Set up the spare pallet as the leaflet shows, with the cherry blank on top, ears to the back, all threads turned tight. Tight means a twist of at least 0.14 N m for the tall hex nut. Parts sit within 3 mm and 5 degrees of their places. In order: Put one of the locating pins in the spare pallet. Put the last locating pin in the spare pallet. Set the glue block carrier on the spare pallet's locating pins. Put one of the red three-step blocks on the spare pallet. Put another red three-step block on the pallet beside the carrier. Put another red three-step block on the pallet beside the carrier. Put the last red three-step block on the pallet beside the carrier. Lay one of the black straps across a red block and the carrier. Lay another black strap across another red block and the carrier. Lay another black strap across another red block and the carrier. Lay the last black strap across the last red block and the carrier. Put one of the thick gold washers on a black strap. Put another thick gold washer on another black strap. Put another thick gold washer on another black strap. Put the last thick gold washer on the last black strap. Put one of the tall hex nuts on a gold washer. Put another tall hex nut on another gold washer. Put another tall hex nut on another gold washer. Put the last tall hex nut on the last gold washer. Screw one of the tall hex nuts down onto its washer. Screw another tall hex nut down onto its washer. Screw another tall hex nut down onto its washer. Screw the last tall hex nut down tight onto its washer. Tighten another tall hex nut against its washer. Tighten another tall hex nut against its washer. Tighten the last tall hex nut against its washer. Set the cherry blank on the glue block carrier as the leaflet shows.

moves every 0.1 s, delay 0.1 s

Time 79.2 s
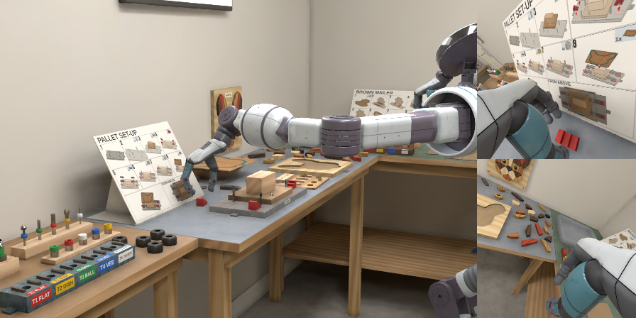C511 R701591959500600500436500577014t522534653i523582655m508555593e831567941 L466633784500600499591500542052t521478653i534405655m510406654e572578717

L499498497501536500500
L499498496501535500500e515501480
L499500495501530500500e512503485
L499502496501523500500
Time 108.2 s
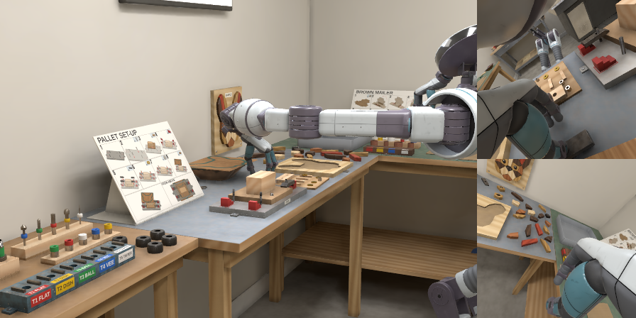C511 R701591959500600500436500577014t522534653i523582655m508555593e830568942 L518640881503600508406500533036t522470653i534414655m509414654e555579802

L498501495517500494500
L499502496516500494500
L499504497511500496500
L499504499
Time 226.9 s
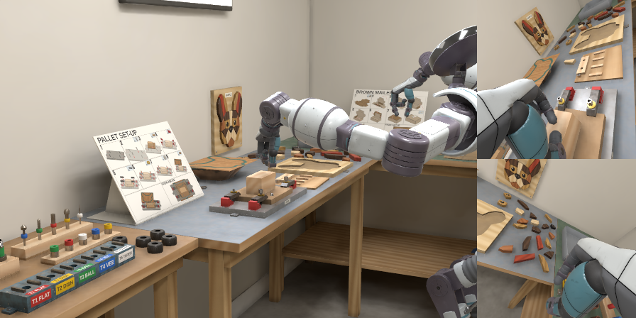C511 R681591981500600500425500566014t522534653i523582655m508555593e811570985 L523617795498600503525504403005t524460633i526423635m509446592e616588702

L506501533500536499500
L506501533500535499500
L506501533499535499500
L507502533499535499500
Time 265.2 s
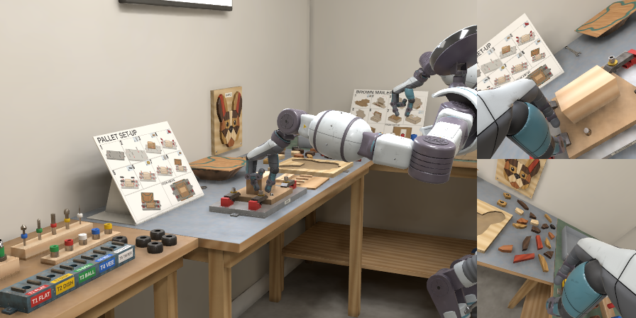C511 R682591981500600500425500566014t522534653i523582655m508555593e811569985 L516629770500600499590500457008t521463653i524423655m509445593e632592693

L489501479
L491499477
L506501474t492500499
L521503475t487496498
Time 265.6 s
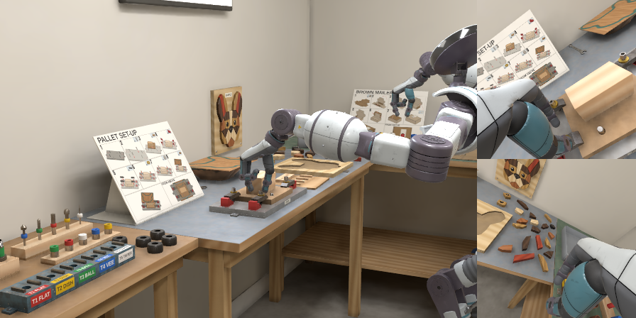C511 R682591982500600500425500566014t522534653i523582655m508555593e812569984 L512628765500600500590500457014t533467654i524421655m509445593e630592694

L523504492t494497499e523507491
L516501512t498499500e506504498
L511499522e498502501
L510498524
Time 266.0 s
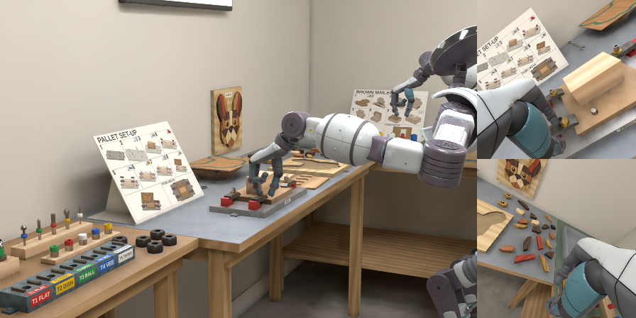C511 R681591981500600500424500566014t522534653i523582655m508555593e811570985 L520630759499600499591501458011t520463653i523418655m509445593e638594691

L499497518
L488496513i501508499
L488488510i501510498
L495480503i501507499
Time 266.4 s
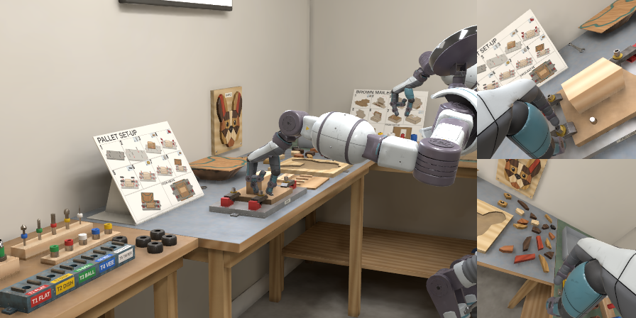C511 R682591981500600500425500566014t522534653i523582655m508555593e811570984 L517628764500600500590500457010t521463653i523420655m509445593e635593692

L503472507i500500499e493499503
L509467518i499498500e489499505
L515469532e488496505
L520476543e488495505
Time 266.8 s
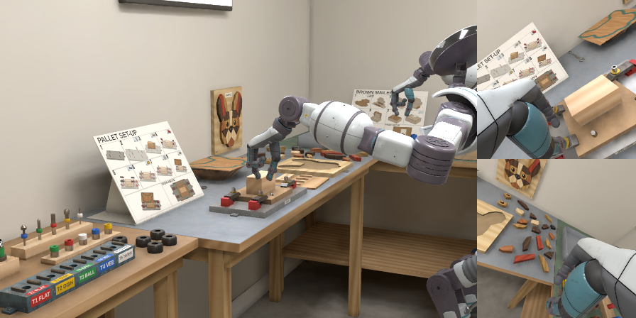C511 R681591981500600500425500566014t522534653i523582655m508555593e811569985 L519617769499600500590501457009t521463653i523422654m509445593e631592693

L523484548e485495507
L523490548e486494506
L523498547i500499500e484495508
L523502548e483494509
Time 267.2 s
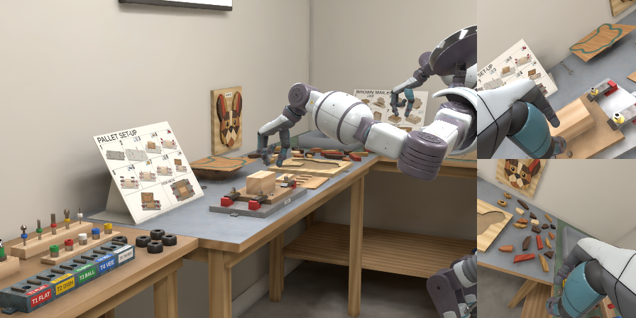C511 R681591981500600500425500566014t522534653i523582655m508555593e811570985 L528611788499600499590500457009t521463653i523422654m509445593e626590696

L523508548e482493510
L522514546e483492509
L518521538e487494507
L513525529e491497505
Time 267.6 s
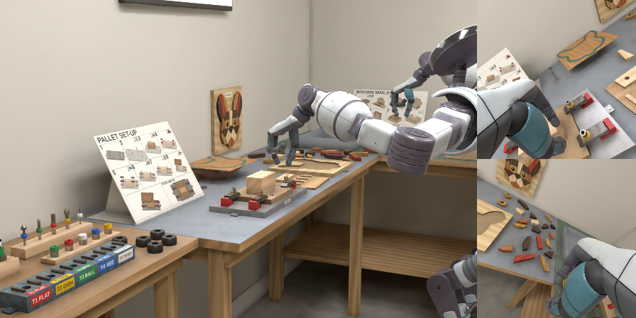C511 R681591981500600500425500566014t522534653i523582655m508555593e811569985 L537615807499600499590500457009t521463653i523421654m509445593e619587700

L508523516
L504517506
L501509500
L500503500
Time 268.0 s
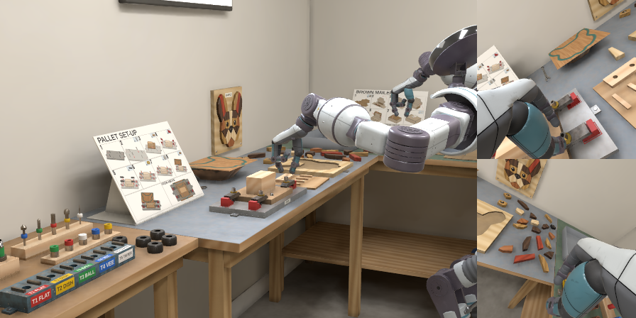C511 R681591981500600500425500566014t522534653i523582655m508555593e811570985 L540623813500600499590500457010t521463653i523421654m509445593e616586701

hold
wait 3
L499500499
hold
hold
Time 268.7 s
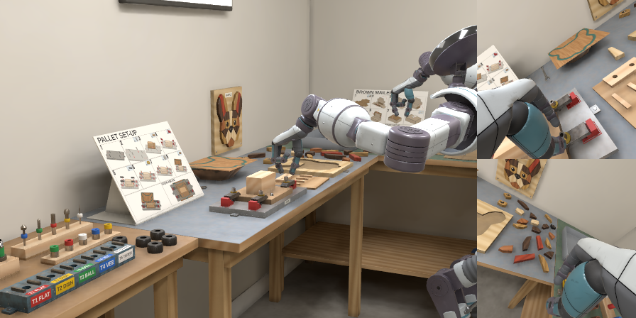C511 R681591981500600500425500566014t522534653i523582655m508555593e811570985 L540623813500600499590500457010t521463653i523421654m509445593e616586701

hold
L500507500
L500513499
L499514496
L498510493
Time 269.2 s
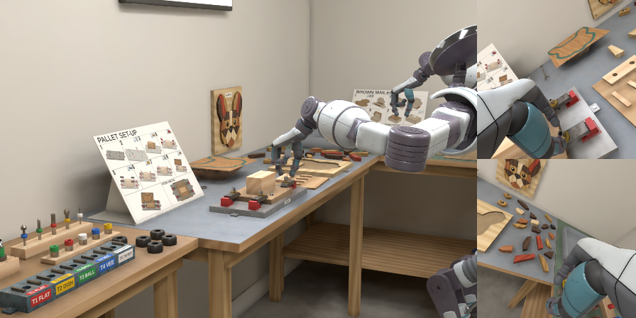C511 R681591981500600500425500566014t522534653i523582655m508555593e811570985 L540626813500600499590500457010t521463653i523421654m509445593e617586701

L503506486
L509502483e520508488
L511500495
L509500511
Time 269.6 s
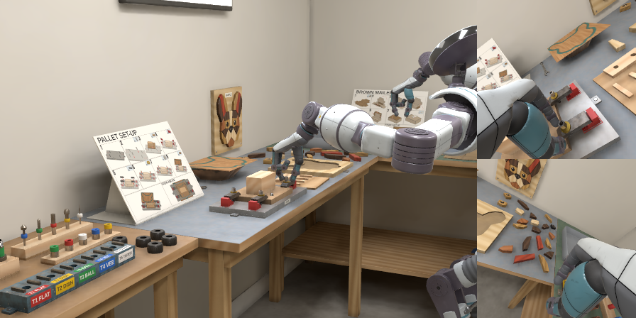C511 R681591981500600500425500566014t522534653i523582655m508555593e811570985 L541629808500600499590500457010t521463653i523421654m509445593e622587698

L509500521
L510500525
L495500525i501510499
L477499520i501509499
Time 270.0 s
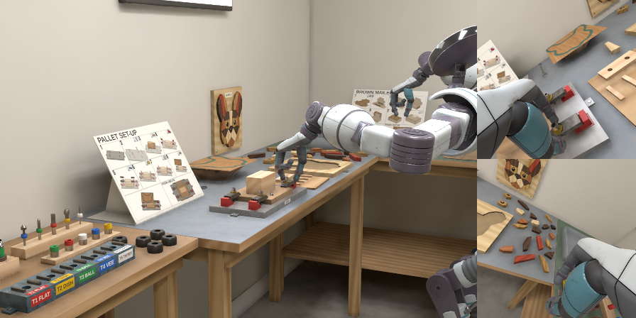C511 R681591981500600500425500566014t522534653i523582655m508555593e811570985 L544629814500600500590500457012t521463653i523415655m509445593e619586699

L475500505i500502500
L484501488i500499500
L490500479e513506492
L492500477t494499500e514509492
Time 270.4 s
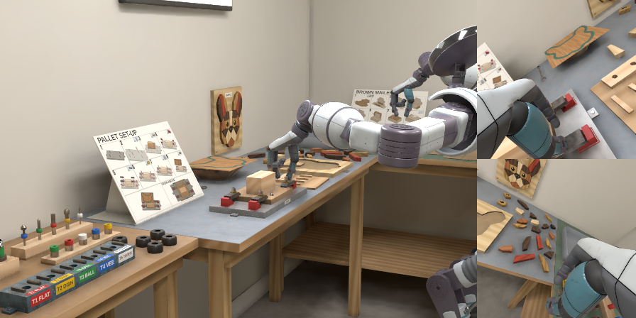C511 R681591982500600500425500566014t522534653i523582655m508555593e811570985 L537629817500600499590499457010t527464653i523422655m509445593e613584703

L505502475t492497499e523508485
L520502478t491492498e529509483
L524502494t497497499e517506490
L516498512t499499500
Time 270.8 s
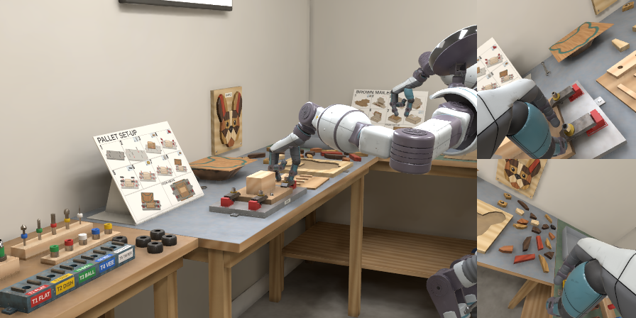C511 R681591981500600500424500566014t522534653i523582655m508555593e811570985 L539629808500600500590500457010t522464653i523421655m509445593e621587698

L511500522
L509501525
L495501524i502510499
L478499519i501507499
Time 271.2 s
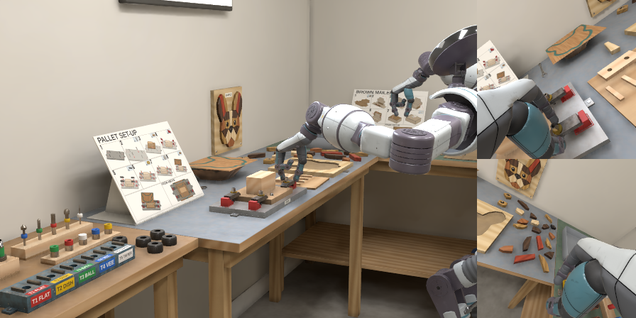C511 R681591981500600500425500566014t522534653i523582655m508555593e811570985 L544629814500600499590500457012t521463653i523416655m509445593e619586700

L476500504i500501500
L484501488
L489500479
L491500477i500499500e515507490
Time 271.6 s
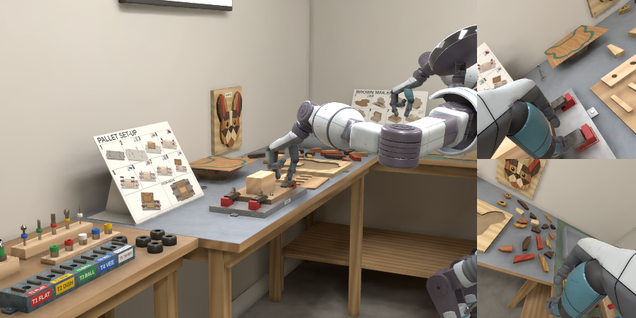C511 R681591982500600500425500566014t522534653i523582655m508555593e811570985 L537629817500600499590499457010t527464654i524422655m509445593e613584703

L505501475t492496499e523509485
L521502478t492491498e530510482
L524501495t498497499e516505491
L516498512t500499500e497500502
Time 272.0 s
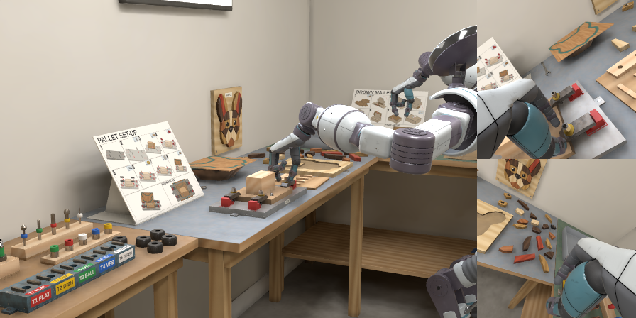C511 R681591981500600500424500566014t522534653i523582655m508555593e811570985 L540630808500600500590500457010t521464653i524421655m509445593e621587698

L511500522t501501500
L509501524
L495500524i502510498
L477498520i501508498
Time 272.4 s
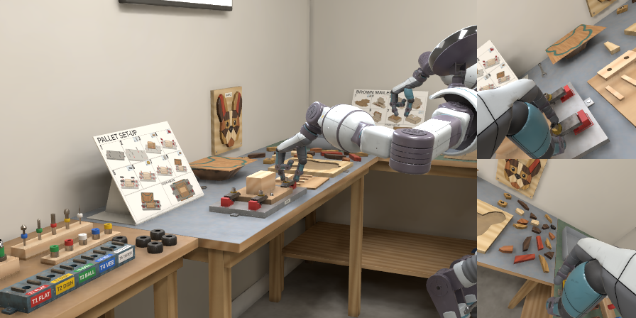C511 R681591981500600500425500566014t522534653i523582655m508555593e811570985 L544630814500600499590500457012t521463653i523416656m509445593e619586699

L475500505i500502500
L484502488i499499500
L490500479i499498501e514508491
L491499476e514508491
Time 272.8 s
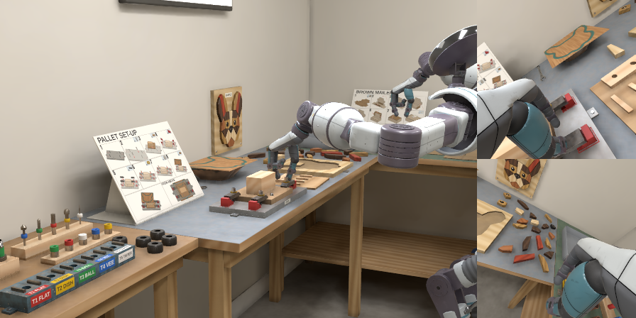C511 R681591982500600500425500566014t522534653i523582655m508555593e811570985 L537629817501600499590499457010t526464653i523422654m509445593e613584703

L505501474t492496500
L521502478t492491499
L524502495t498497500
L516499512
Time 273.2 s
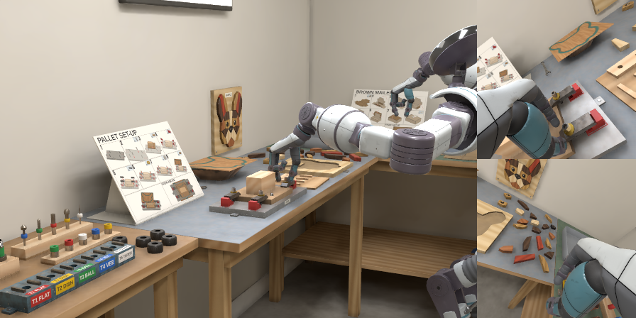C511 R681591981500600500424500566014t522534653i523582655m508555593e811569985 L540630808500600500590500457010t522464654i523420655m509445593e621587698

L511500521t501501500
L509500524
L495500524i502510498
L477499520i501509498e473496518
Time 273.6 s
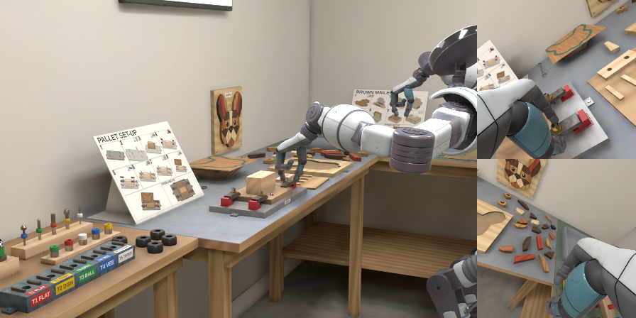C511 R681591981500600500425500566014t522534653i523582655m508555593e811569985 L544630814500600499590500457012t521463653i522415656m509445593e619586699

L475500504i500502500
L484502488i500499500
L490500479
L491500477
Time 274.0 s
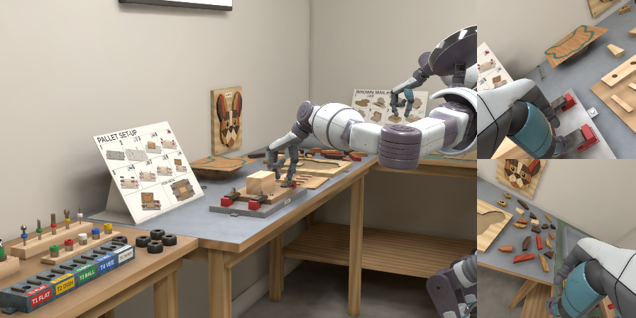C511 R681591982500600500425500566014t522534653i523582655m508555593e811570985 L537629817500600499590499457010t527464654i523422655m509445593e613585703

L504500475t492497499
L521501478t492491498
L525501495t497497499e517507491
L517500512t499499500
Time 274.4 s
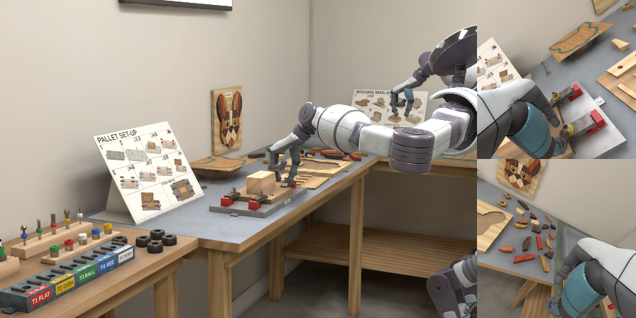C511 R681591981500600500424500566014t522534653i523582655m508555593e811570985 L539629808500600500590500457010t522464653i524421655m509445593e621587698

L510500521
L509501524t501501500
L495500525i501510499
L478498520i501508499
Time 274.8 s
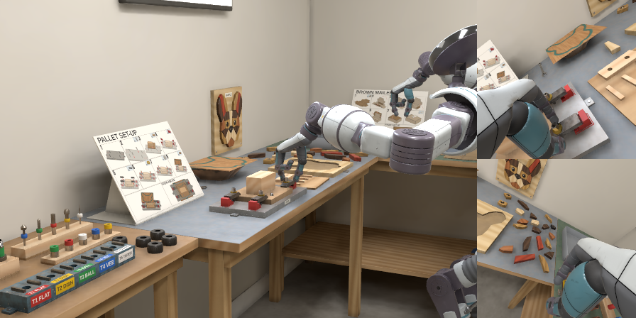C511 R681591981500600500425500566014t522534653i523582655m508555593e811569984 L544630814500600499590500457012t521463653i523415656m509445593e619586699

L475500504i500502500
L484502488i500499500
L489501479e512508493
L488500478t494498500e511508493
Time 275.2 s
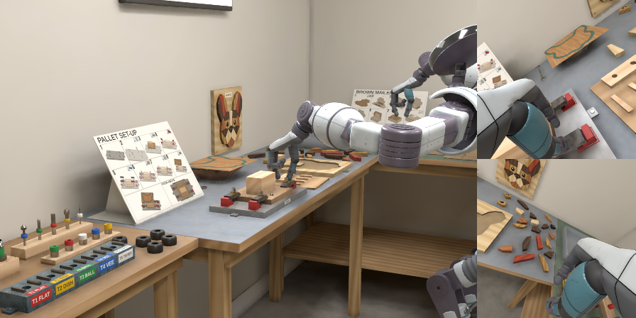C511 R681591982500600500425500566014t522534653i523582655m508555593e811569985 L537629817500600499590499457011t527465653i523422655m509445593e613584703

L489500484t492495499e508503494
Lt493490498e504500497
Lt498496499
Lt500499500
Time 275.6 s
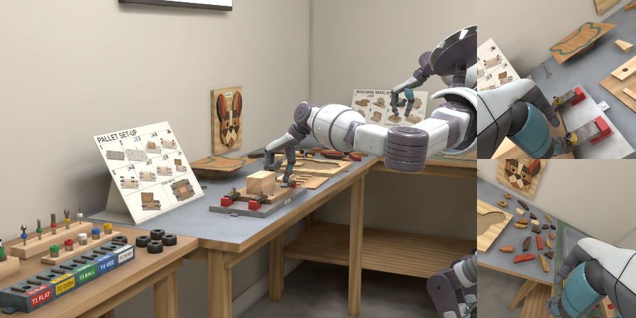C511 R681591981500600500425500566014t522534653i523582655m508555593e811570985 L534630811500600500590500457010t521463653i523421655m509445593e616586701

Lt502501500
hold
L508500495
L523500486
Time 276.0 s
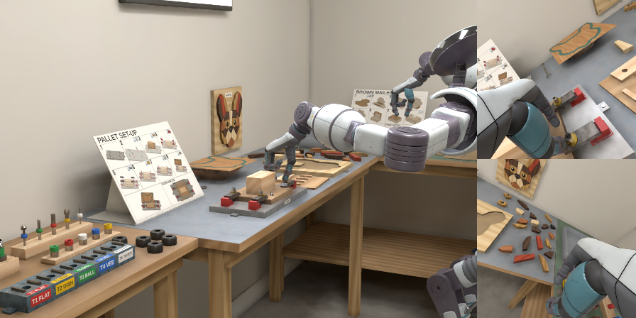C511 R681591981500600500425500566014t522534653i523582655m508555593e811570985 L534629811500600500590500457009t521463653i523421655m509445593e616586701

L529500489
L521501504
L511501518
L510501523
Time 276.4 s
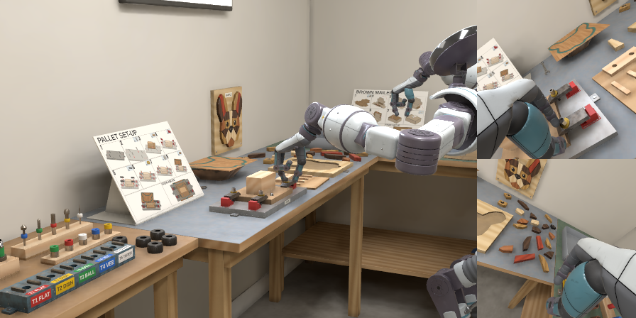C511 R682591981500600500425500566014t522534653i523582655m508555593e811570985 L543629808499600499590501457011t522463653i523419655m509445593e623587697

L503500526i501507499e481498512
L486498524i502511498
L475499513i501504499
L479503495i500501500
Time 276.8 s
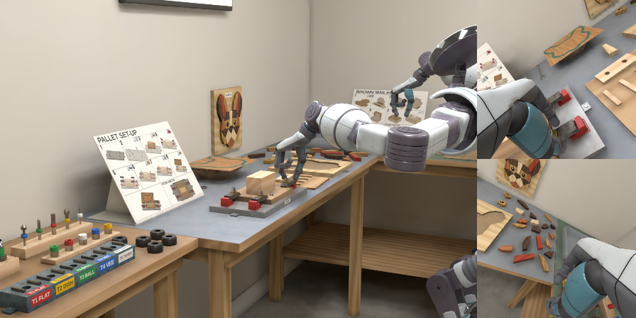C511 R681591981500600500425500566014t522534653i523582655m508555593e811570985 L544629816500600499590500457010t522463653i523420655m509445593e615585702

L487502482i500498500
L489499478
L497499476t492498500
L514501475t492493499e529510482
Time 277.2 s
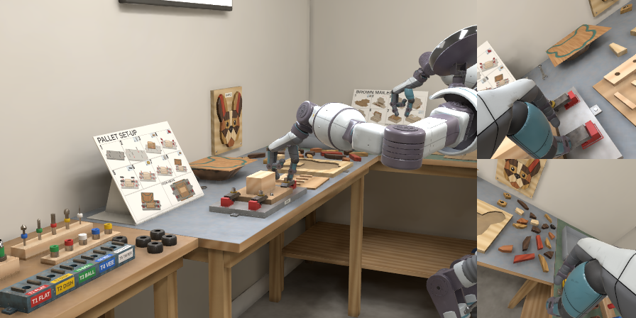C511 R682591981500600500425500566014t522534653i523582655m508555593e811570985 L536629814500600499590500457016t530470654i524421654m509445593e615585702

L524502486t495494499e525510485
L520501504t498499500e506504497
L513501518t499500500
L511501523t501501500i500501500
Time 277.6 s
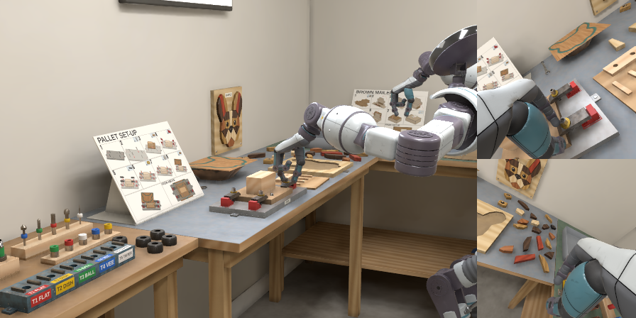C511 R681591981500600500425500566014t522534653i523582655m508555593e811570985 L543629808499600500590501457010t520463653i523420655m509445593e622588697

L503500525i501508499
L485498523i502511499
L475499513i500504500
L480503496i499500500
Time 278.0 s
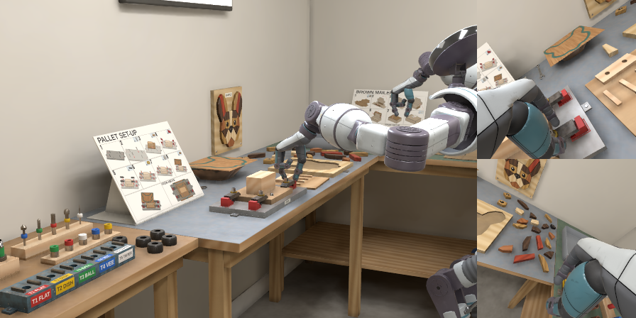C511 R682591981500600500425500566014t522534653i523582655m508555593e811570985 L542629817500600499590500457010t521463653i523421655m509445593e615585702

L487502482i499499500
L489499477t497499500i500499500e514507491
L497499476t492499500i500499500
L514501474t488494499
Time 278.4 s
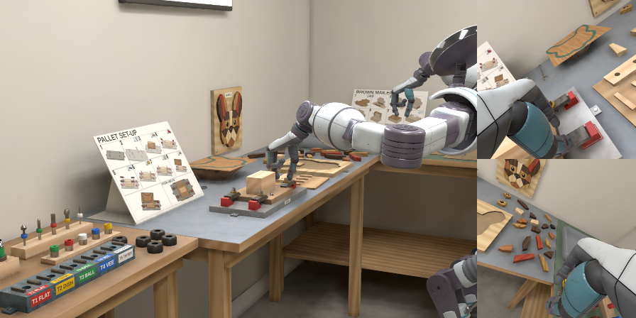C511 R682591982500600500425500566014t522534653i523582655m508555593e811570985 L536629814500600499590500457015t532469654i523421655m509445593e614585702

L524503485
L520502503t499498499
L513500518t501500500
L511500523e486499509
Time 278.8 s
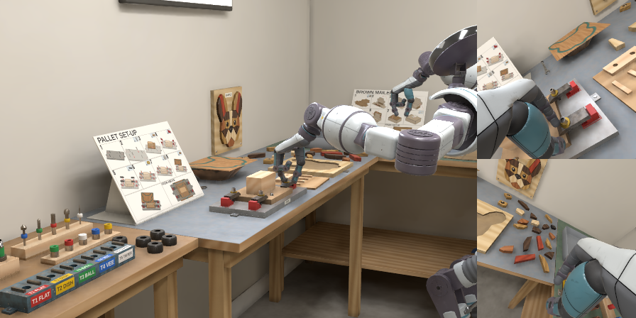C511 R681591981500600500425500566014t522534653i523582655m508555593e811570985 L543629808499600500590500457010t520463653i523420655m509445593e623587697

L505499521i501504499
L492498509i502511498
L484493496i501510498
L488486494i500502500
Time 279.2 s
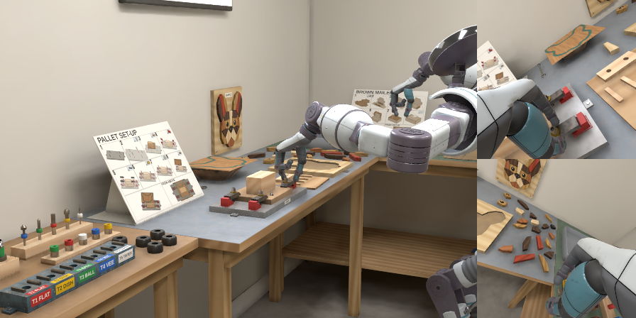C511 R681591982500600500425500566014t522534653i523582655m508555593e811570985 L543629814500600499590500457010t521463653i523420655m509445593e618586700

L490480499i499499501
L484474507
L473476516i500499500
L462484522
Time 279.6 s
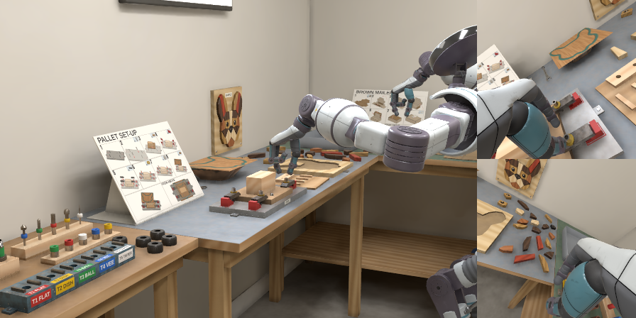C511 R681591981500600500425500566014t522534653i523582655m508555593e811570985 L537622813500600500590500457010t521463653i523421655m509445593e615585702

L458497522
L461508520
L473515514
L486515507
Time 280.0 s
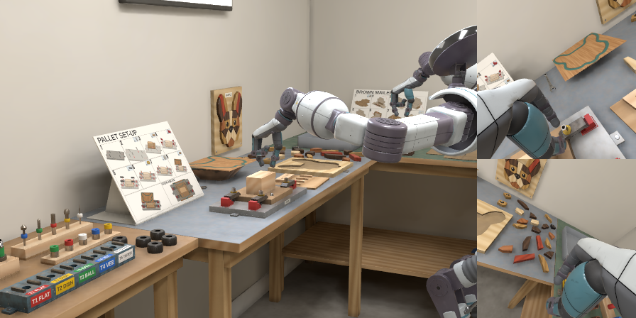C511 R681591981500600500425500566014t522534653i523582655m508555593e811570985 L521619822501600499590499456010t521463653i523421655m509445593e601580712

L496511501
L500505500501500501500
hold
hold
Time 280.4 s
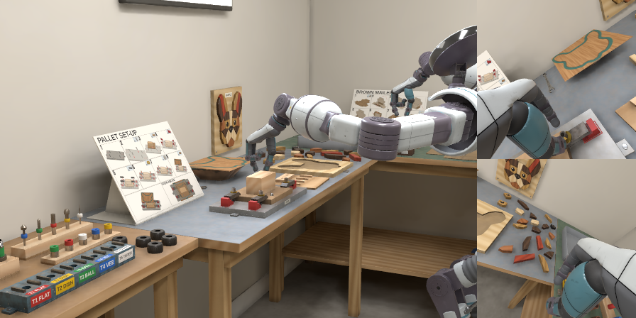C511 R681591981500600500425500566014t522534653i523582655m508555593e811570985 L518623824500600500590500457010t521463653i523421655m509445593e599580714

hold
hold
L500506500
L500512499
L499514497
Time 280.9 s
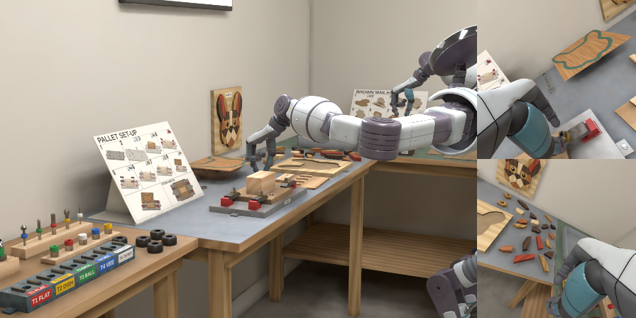C511 R681591981500600500425500566014t522534653i523582655m508555593e811570985 L518625824500600500590500457010t521463653i523421655m509445593e600580714

L498511493
L503506486
L508502484
L510500496
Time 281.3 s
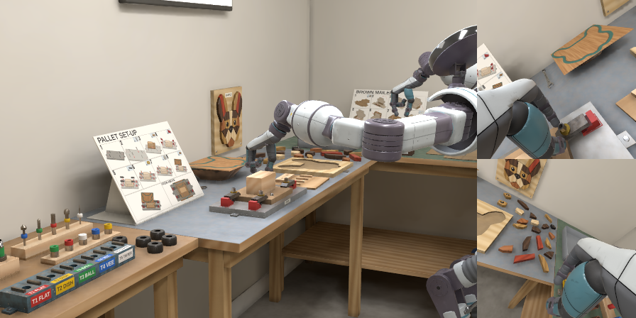C511 R681591981500600500425500566014t522534653i523582655m508555593e811570985 L518629820500600500590500457010t521463653i523421655m509445593e602581712

L509500511
L510501521
L510501525
L496500524i501510499
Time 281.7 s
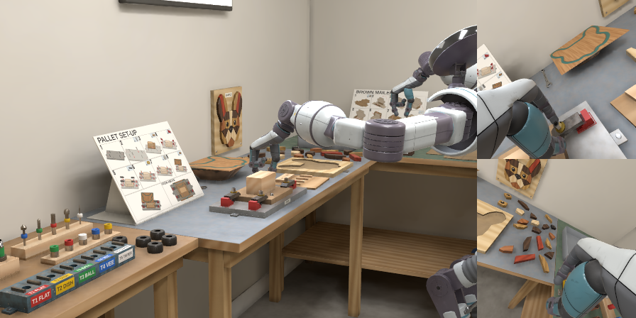C511 R681591981500600500425500566014t522534653i523582655m508555593e811570985 L521629823500600500590500457014t521463653i522413656m509445593e602581711

L478498519i501508499
L475500503i500501500
L484502488
L489500479i500498500
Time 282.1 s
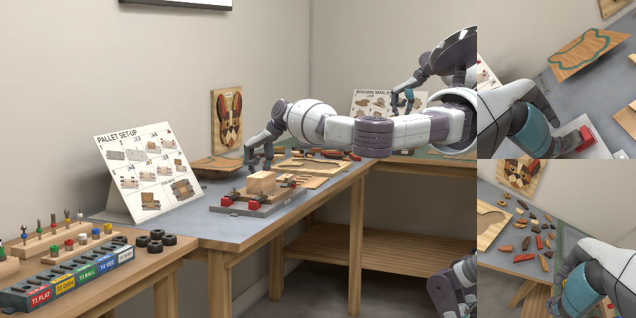C511 R681591982500600500425500566014t522534653i523582655m508555593e811570985 L515629828500600500590500457010t524464654i523422655m509445593e596580718

L491500477
Re500500501 L505501475t492496499e517506484
L521502479t492491498e523507480
L524501496t498497499e514504489
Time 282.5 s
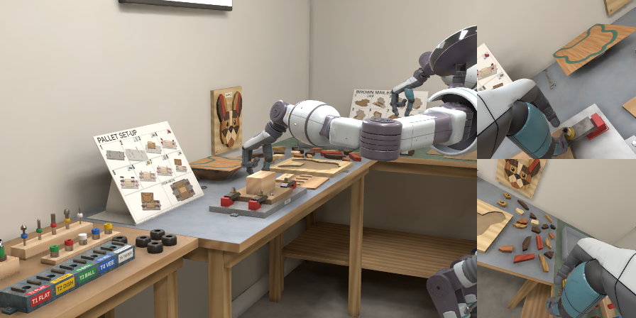C511 R681591981500600500425500566014t522534653i523582655m508555593e811570985 L515629820500600500590500457011t522465654i523421655m509445593e600581713

L516499513e499499502
L511499522t501501500e490497509
L510500525e489497510
L495501523i502510498
